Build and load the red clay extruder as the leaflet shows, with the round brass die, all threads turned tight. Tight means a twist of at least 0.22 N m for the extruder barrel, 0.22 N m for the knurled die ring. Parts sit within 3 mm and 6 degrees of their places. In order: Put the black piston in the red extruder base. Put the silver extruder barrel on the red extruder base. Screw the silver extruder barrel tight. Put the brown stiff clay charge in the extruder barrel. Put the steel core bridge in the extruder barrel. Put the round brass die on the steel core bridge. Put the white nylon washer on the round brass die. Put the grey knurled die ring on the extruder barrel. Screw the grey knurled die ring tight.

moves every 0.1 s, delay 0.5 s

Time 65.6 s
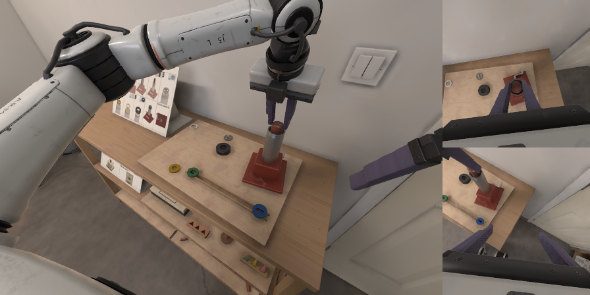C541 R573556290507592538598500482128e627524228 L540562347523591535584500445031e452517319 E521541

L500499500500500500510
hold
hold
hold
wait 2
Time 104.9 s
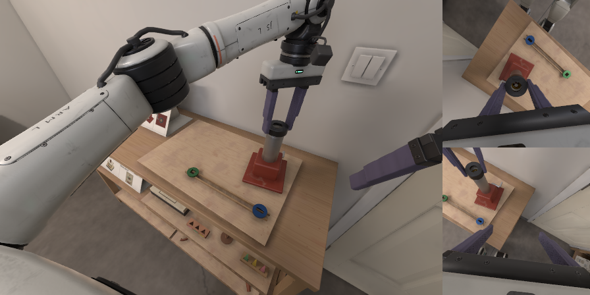C541 R573556290507592538598500482128e627524228 L539565346500600500401500487058e475519312 E521541

L500500500500508500500
hold
hold
L500501500500499500514
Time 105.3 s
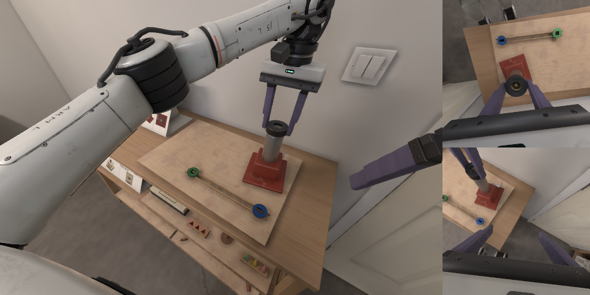C541 R573556290507592538598500482128e627524228 L539566346500600500416500555058e475519312 E521541

hold
L500501500500500500500
hold
L500499501500497500500
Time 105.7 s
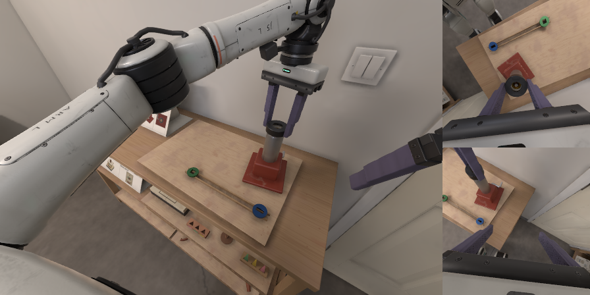C541 R573556290507592538598500482128e627524228 L539566346500600500436500577058e475519312 E521541

L500499500500479500500
L500499500500461500500
L500499500500451500500
L500499500500447500500
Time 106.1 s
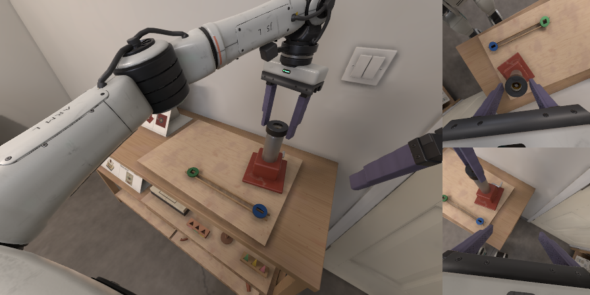C541 R573556290507592538598500482128e627524228 L539566346500600500436500576072e475519312 E521541

L500500500500446500500
L500500500500447500500
L500500500501447500500
L500500500501446500500
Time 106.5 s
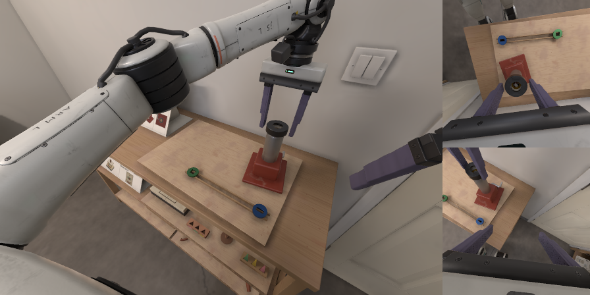C541 R573556290507592538598500482128e627524228 L539566346500600500410500544072e475518312 E521541

L500500500500446499500
L500500500500446499500
L500501500500446500500
L500500500500446500500
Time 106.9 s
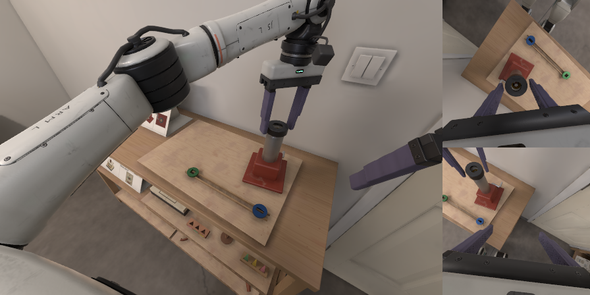C541 R573556290507592538598500482128e627524228 L539565346499600500403499474072e476518312 E521541

L500500500500447499500
L500500500500447499500
L500500500500446500500
L501500500500446500500
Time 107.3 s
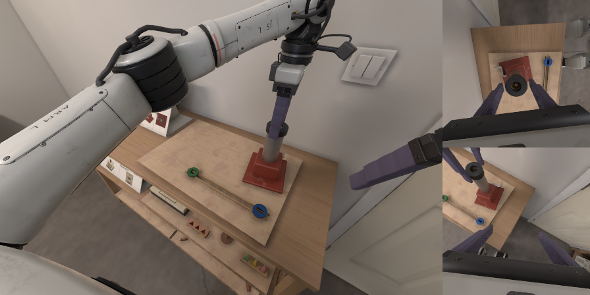C541 R573556290507592538598500482128e627524228 L539565346500600500464500407072e475518312 E521541

L501500500500446500500e501503500
L500500500500446500500
L499501500500447500500
L500500500500447500500
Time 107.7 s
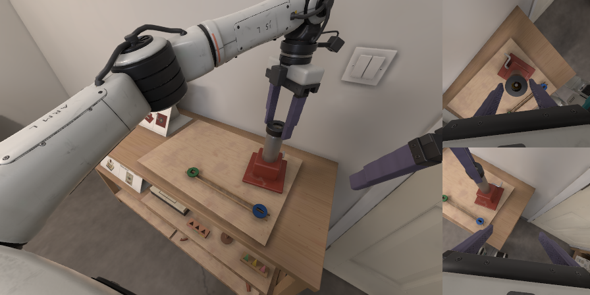C541 R573556290507592538598500482128e627524228 L539566346500600500544500410072e475518312 E521541

L500500500500446500500
L500500500500446500500
L500500500500446500500
L500499500500446500500
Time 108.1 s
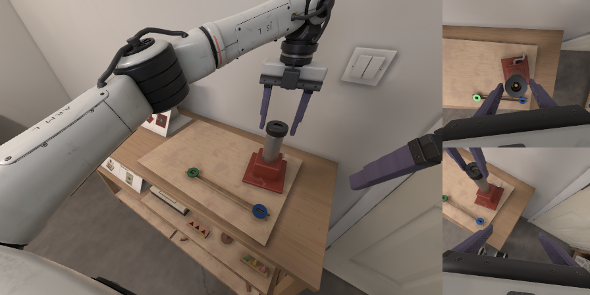C541 R573556290507592538598500482128e627524228 L539566346500600500593500463072e475519312 E521541

L500500500500447500500
L500500500500447500500
L500500500500449500500
L500500500500454500500
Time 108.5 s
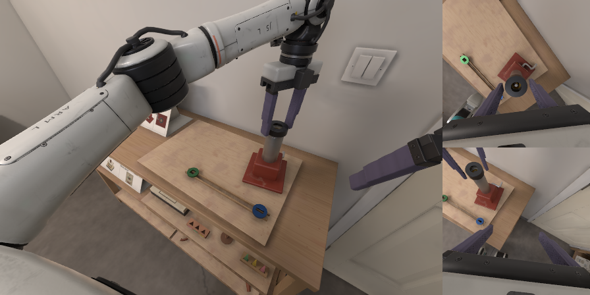C541 R573556290507592538598500482128e627524228 L539566346500600500590500543072e475518313 E521541

L500500500500472500500
hold
hold
L500500500500500500460
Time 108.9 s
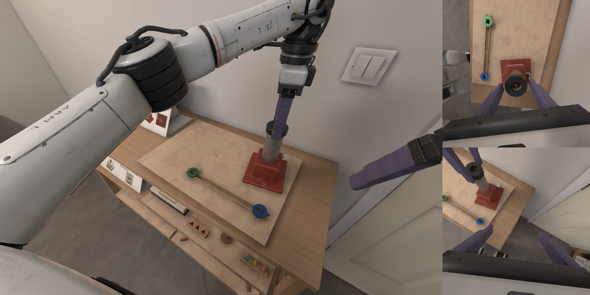C541 R573556290507592538598500482128e627524228 L539566346500600500529500596072e475518312 E521541

L500500500500500500460
L500500500500501500460
L500500500500500500460
L500500500500500500490
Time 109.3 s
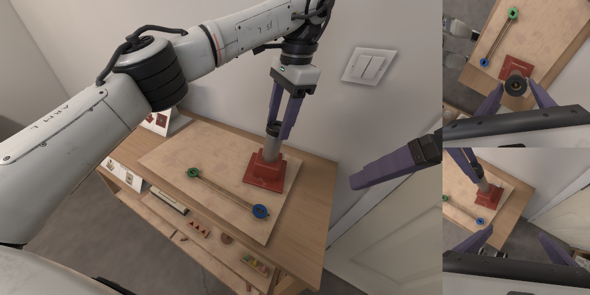C541 R573556290507592538598500482128e627524228 L539566346500600500486500599072e475518312 E521541

L500500500500500500490
L500500500500504500490
L500501500500521500500
L500501500500539500500
L500501500500548500500
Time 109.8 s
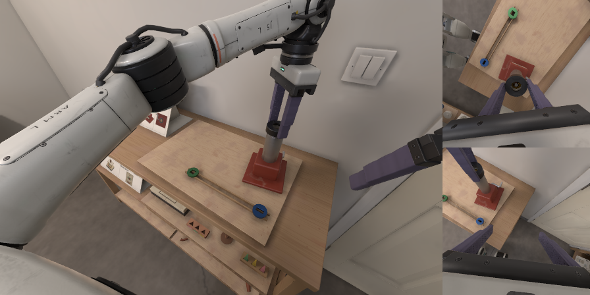C541 R573556290507592538598500482128e627524228 L539566346500600500486500599059e475518312 E521541

L500501500500552500500
L500501501500554500500
L500501501500554500500
L500501501500554500500
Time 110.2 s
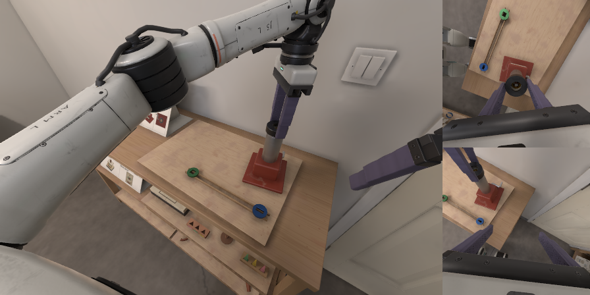C541 R573556290507592538598500482128e627524228 L539566346500600500508500600059e475518312 E521541

L500501501500554501500
L500501501500553500500
L500501501500553500500
L500501501501554501500
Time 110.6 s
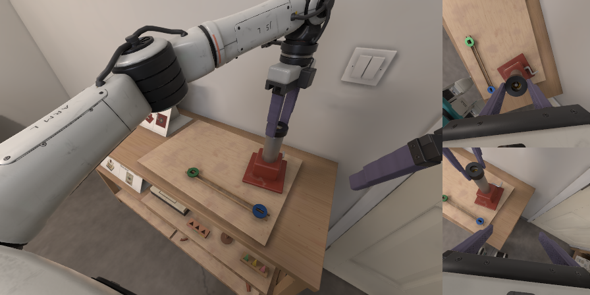C541 R573556290507592538598500482128e627524228 L539566346500600500578500563058e475518313 E521541

L500501501500554500500
L500501501500554500500
L500501501501554500500
L500501501501554500500
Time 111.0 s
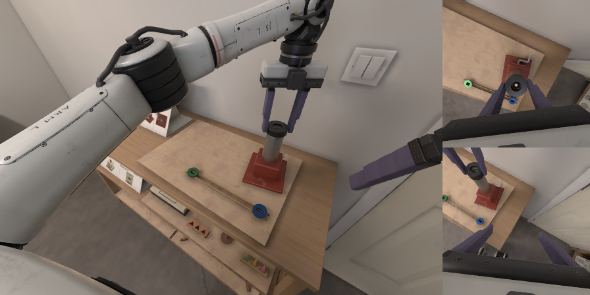C541 R573556290507592538598500482128e627524228 L539566346500600500599500486058e475518313 E521541

L500501501501554500500
L500501501501554500500
L500501501501554500500
L500501500501554500500
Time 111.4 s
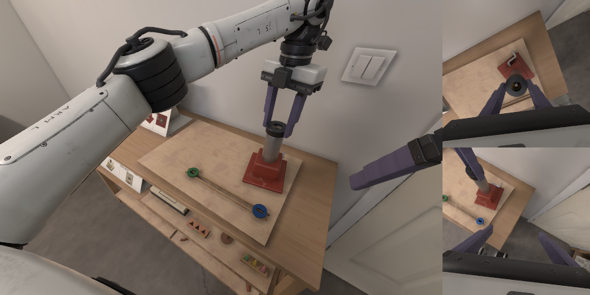C541 R573556290507592538598500482128e627524228 L539566346500600500556500417058e475518313 E521541

L500501500501553500500
L500501500501553500500
L500501500501554500500
L500501500501554500500
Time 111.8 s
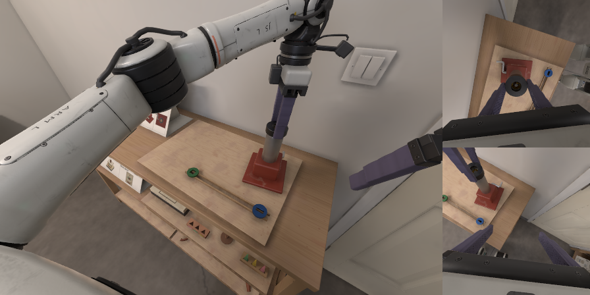C541 R573556290507592538598500482128e627524228 L539566346500600500476500403058e475519313 E521541

L500501500500554500500
L500501500500554500500
L500501500500554500500
L500501500500552500500
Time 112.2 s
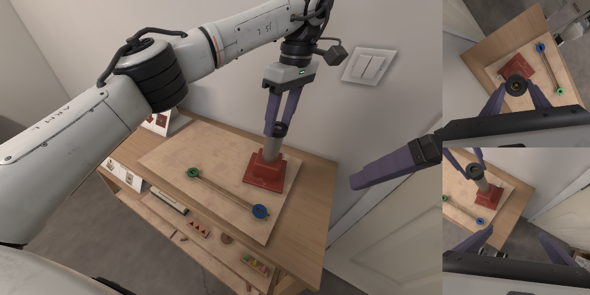C541 R573556290507592538598500482128e627524228 L539566346500600500413500451059e475519313 E521541

L500501500500546500500
L500501500500527500500
L500501500500509500500
hold
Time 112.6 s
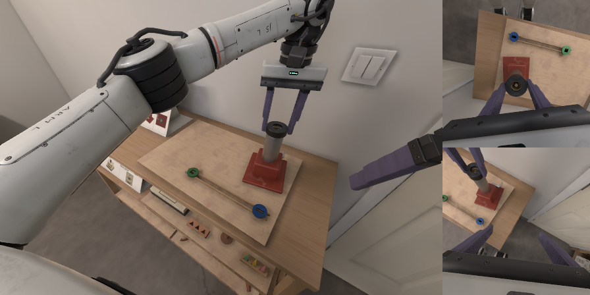C541 R573556290507592538598500482128e627524228 L539566346500600500405500532058e475519313 E521541

hold
L500500500500499500513
hold
L500500500500500500500
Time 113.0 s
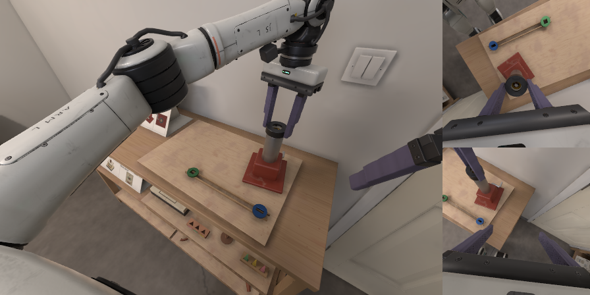C541 R573556290507592538598500482128e627524228 L539566346500600500435500576059e475519313 E521541

hold
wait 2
L500500500500496500500
L500500500500479500500
L500500500500461500500
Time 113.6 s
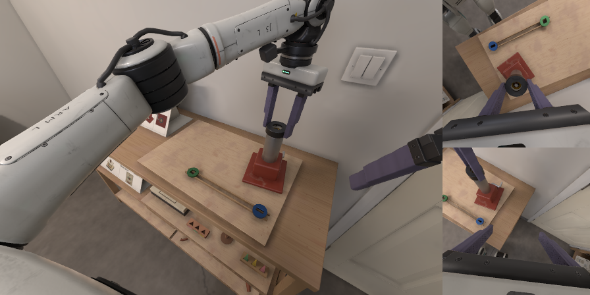C541 R573556290507592538598500482128e627524228 L539566346500600500436500577065e475519313 E521541

L500499500500452500500
L500499500500448500500
L500500500500446500500
L500501500500446500500
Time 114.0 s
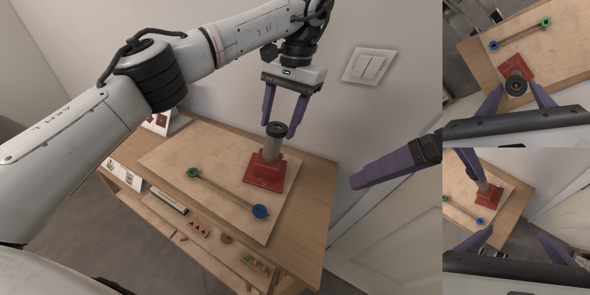C541 R573556290507592538598500482128e627524228 L539566346500600500434500575072e475519313 E521541

L500500500500446499500
L500500500500447499500
L500500500500447500500
L500500500500446500500e501503500
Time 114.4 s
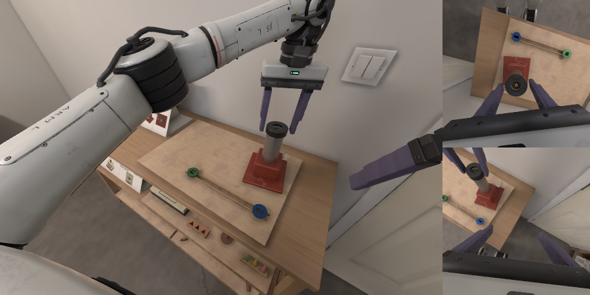C541 R573556290507592538598500482128e627524228 L539566346500600500400499505072e475518312 E521541

L500500500500446500500
L500500500500446500500
L500500500500446500500
L500500500500447500500
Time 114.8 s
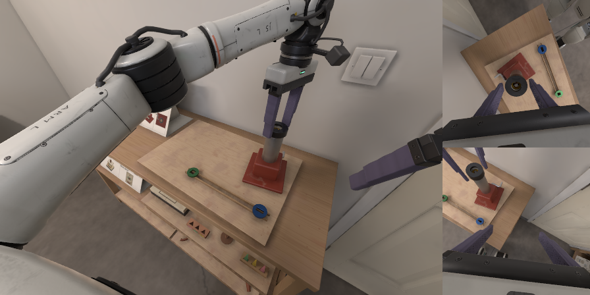C541 R573556290507592538598500482128e627524228 L539566346500600500422500438072e475518313 E521541

L500500500500447500500
L500500500501446500500
L500500500501446500500
L500500500500446499500
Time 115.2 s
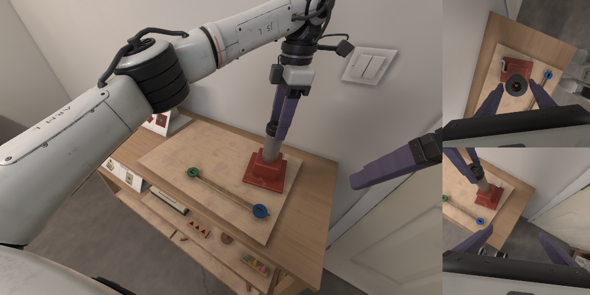C541 R573555290507592538598500482128e627524228 L539566346500600500504500400072e476519312 E521541

L500500500500446499500
L500500500500447500500
L500500500500447500500
L500500500500446500500
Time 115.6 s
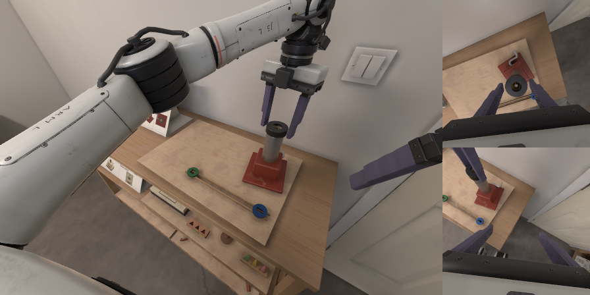C541 R573555290507592538598500482128e627524228 L539566346499600500576501436072e475518312 E521541

L500500500500446500500
L500500500500446500500
L500500500500446500500
L500500500500447500500
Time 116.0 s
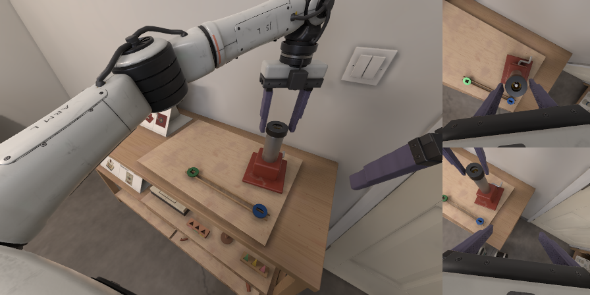C541 R573555290507592538598500482128e627524228 L539566346500600500599500513072e475518313 E521541

L500500500500449500500
L500500500500455500500
L500500500500473500500
L500500500500491500500
